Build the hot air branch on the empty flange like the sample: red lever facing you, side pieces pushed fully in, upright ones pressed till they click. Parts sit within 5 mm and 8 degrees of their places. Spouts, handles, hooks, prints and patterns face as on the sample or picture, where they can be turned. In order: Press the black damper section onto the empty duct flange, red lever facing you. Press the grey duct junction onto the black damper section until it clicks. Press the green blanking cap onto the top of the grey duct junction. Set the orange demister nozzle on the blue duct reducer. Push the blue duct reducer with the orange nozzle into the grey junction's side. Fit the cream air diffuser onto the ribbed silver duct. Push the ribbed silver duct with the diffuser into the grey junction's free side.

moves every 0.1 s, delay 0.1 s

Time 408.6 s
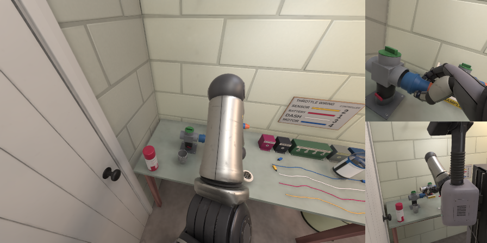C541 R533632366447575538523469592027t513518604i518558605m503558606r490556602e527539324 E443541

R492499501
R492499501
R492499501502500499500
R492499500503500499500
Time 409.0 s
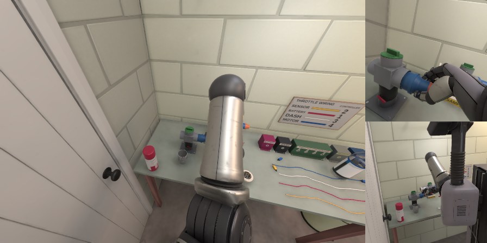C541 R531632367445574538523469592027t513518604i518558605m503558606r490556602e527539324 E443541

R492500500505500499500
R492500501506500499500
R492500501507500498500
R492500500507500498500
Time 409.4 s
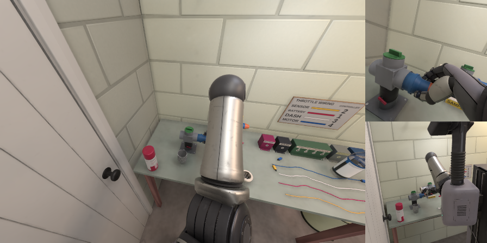C541 R529632367446573543523464590027t513518604i518558605m503558606r490556602e527540324 E443541

R491500500508500498500
R491500501509500498500
R490501501510499498500
R490501500511499497500
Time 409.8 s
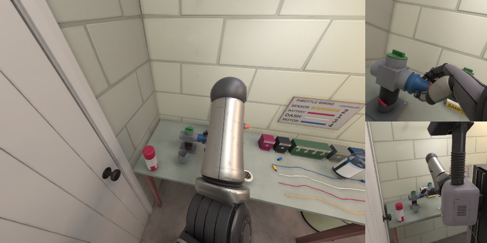C541 R527632367448570549523456587027t513518604i518558605m503558606r490556602e529543325 E443541

R489501500512499497500
R489501500514500497500
R489501501515500496500
R490501501514500497500
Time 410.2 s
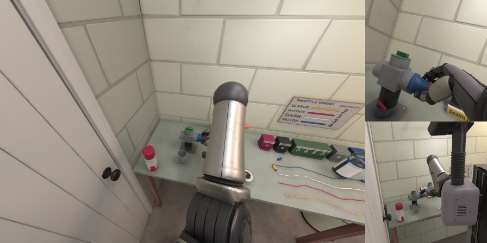C541 R526632367450565557521445581027t513518604i518558605m503558606r490556602e531546326 E443541

R490501501511499497500
R490500501508499498500
R490500502i499482495m501489495
hold
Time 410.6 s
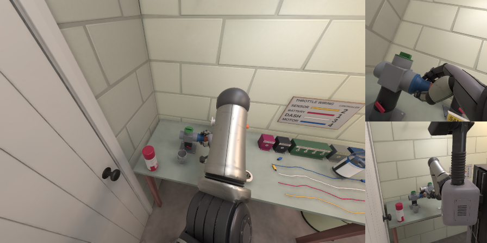C541 R524632367452559565519435573027t513518604i517558605m503558606r490556602e534551328 E443541

hold
hold
R496499501t501517496i501490498m501494498r500498499
R500498499500500500500t501500500i501500500m500499500r500499500
R501498499t500498500i500501500m500501500r500501500
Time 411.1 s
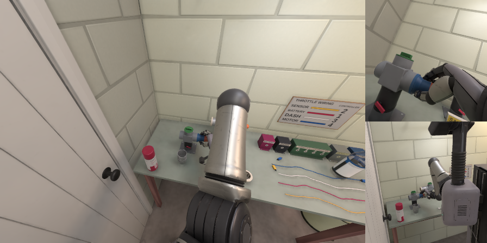C541 R524632367452558566519434573028t513518604i516559606m503559606r489557602e534551328 E443541

R501498498t500500499
R504494493t500499500i500501500m500502500r500502500
R508490488500500499500t500498500i500503500m500503500r500503500
R513484482499499498500t500490500i500511500m500511500r501511500
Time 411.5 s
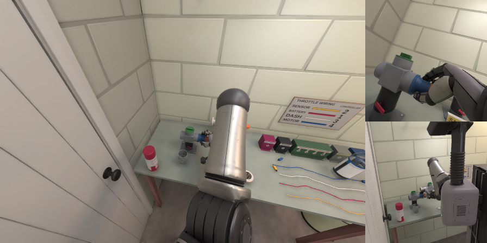C541 R526631366452558566519434573032t512516604i516560606m503561606r489559603e535551327 E443541

R517480478498496495500t500484500i501519500m500518500r500521499
R524481475494491489500t500482500i501520499m500519499r501520500
R531485474489485483500i502513499r500515499
R536491474485481478500e474494501
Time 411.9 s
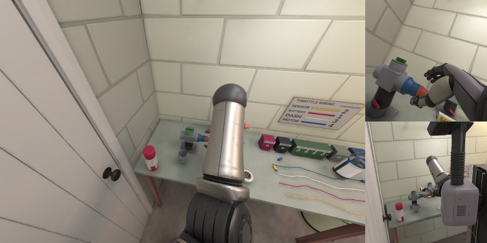C541 R533626359453564560510436576069t512499605i517581605m503580606r490580603e528545327 E443541

R538497475483479475500i501501500e477502504
R539503475482477474500e483510507
R539508475482476473500
R540514472483475473500
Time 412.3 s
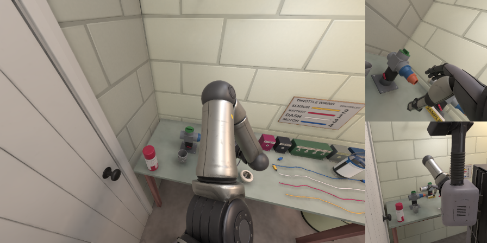C541 R545625350462585536474453585076t512495604i518583605m503583605r490584602e522547329 E443541

R541518469485474474500
R545521463487472476500
R549524458490470479500
R551526456492470482500
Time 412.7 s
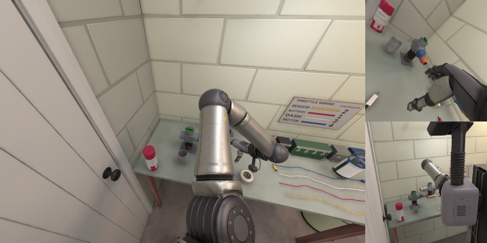C541 R558631341480597514443477579076t512495604i518583605m503583605r490584602e523554331 E443541

R548527458494471485500
R536525468496476488500
R522520479497482491500
R510512489498490494500
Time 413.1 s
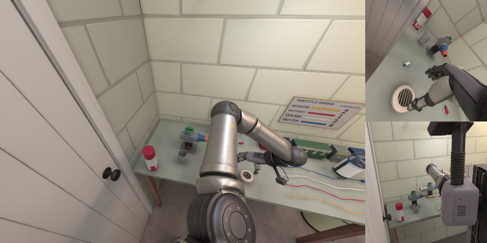C541 R575641326497600502416496555076t512495604i518583605m503583605r490584602e535565331 E443541

hold
hold
R499500500
hold
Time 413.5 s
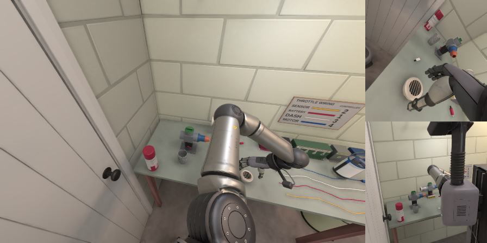C541 R577643324501600500413500550076t512495604i518583605m503583605r490584602e536566331 E443541

hold
hold
hold
R498499500
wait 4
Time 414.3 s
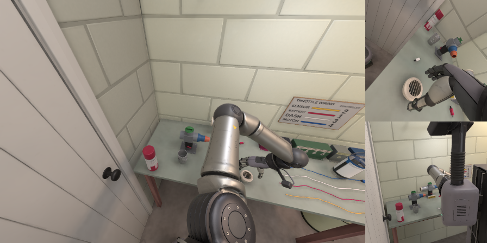C541 R577643324500600500413500550076t512495604i518583605m503583605r490584602e535566331 E443541

R499499500500498500500
R499500500500495500500
R499500499500490500500
R499501499500486500500
R499503499500484500500
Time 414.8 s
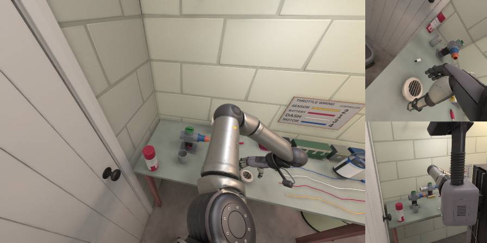C541 R577644324500600500409500542076t512495604i518583605m503583605r490584602e536566331 E443541

R499506499500484500500
R499510499500487500500
R499513499500491500500t500505500i500495500m500495500r500495500
R499516500t500513500i500487500m500487500r500487500
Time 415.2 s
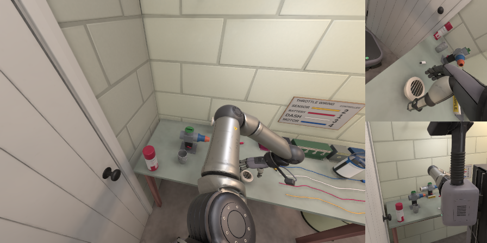C541 R577647324500600500404500527073t512496604i518582605m503582605r490583602e537567331 E443541

R499517499500498500500i500488500r500487500
R499513499t500512500i500488500m500488500r500487500
hold
R499503500t501508500i500496500m501499500r500496500
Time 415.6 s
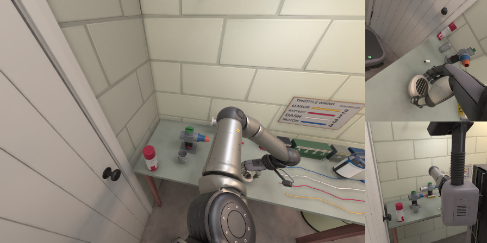C541 R577651324500600500403500525052t512506604i518570605m503570605r490567602e539569331 E443541

Rt501510500
Rt501512500i500496500
Rt501513500i500494500m500497500
Rt501513500i499492500m500495500r500499500
Rt501514499i499491500
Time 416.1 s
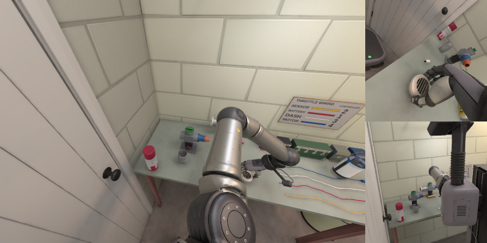C541 R577651325500600500403500525051t513507605i518571605m503572605r490566602e539569331 E443541

R499498500
R499490500t501517498i500490499m500494499e498495500
R495481501500500500500
R488474503500498500500t501519498i500488499m500493499
R474470508500497500500t501517497i499489499m500493499r500497500
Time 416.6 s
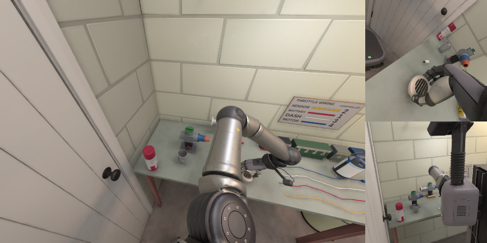C541 R576647325500600500403500525035t513518604i518564605m503567605r490566602e536566331 E443541

R457468514500495501500t501512497i500490498m500492499
R445469518499494501500t499491502i500503501m500498501
R455477514
R473488507
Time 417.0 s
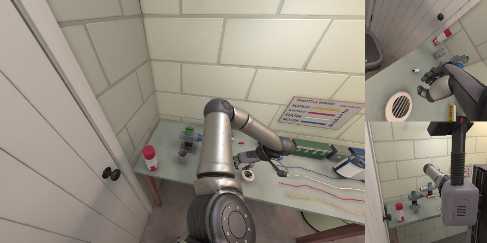C541 R563637329500600500402500520022t513525603i518558605m503561605r490563602e520559332 E443541

hold
R498499500
hold
R499499499t500499500i500501500m500501500r500501500
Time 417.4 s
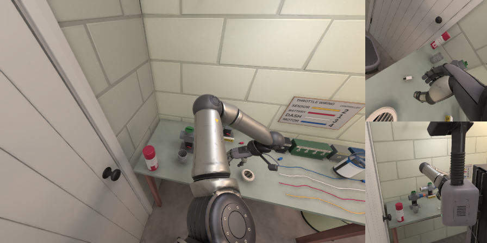C541 R559636330499600499402499519033t513517605i518562605m503562605r490563602e518558332 E443541

R504500498500497500500t500490500i500509500m500509500r500509500
R511500496500493500500t500482500i500517500m500517500r500517500
R524503493500485499500t500481500i500519500m500519500r500517500
R536505490500477499500r500512500
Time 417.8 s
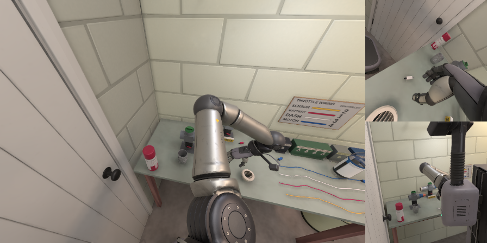C541 R561636330499600499401499514057t512505605i518575606m503574606r490575602e521560333 E443541

R542510489501471499500r500506500
R544514488501468500500r500503500
R535517490501472500500
R523516493501478500500
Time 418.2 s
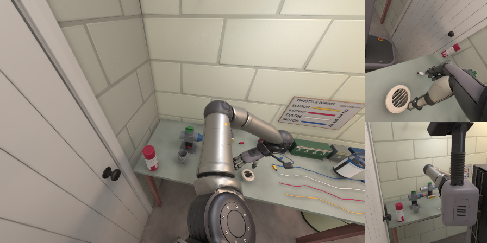C541 R573639327500600499401500487075t512496605i518584606m503583605r490583602e529564333 E443541

R512512496501486500500
hold
hold
hold
